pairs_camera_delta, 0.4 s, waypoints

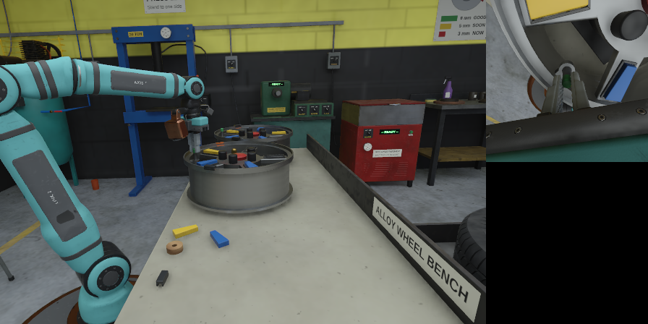R -182 -49 1081, 3 96 28, 87 11 -48, 13. Base. Camera 435, -3 -96 -28

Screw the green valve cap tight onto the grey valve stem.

position x=+0 y=+0 z=-1 rotation rx=+0.2 ry=+4.6 rz=+1.3 grip=+10
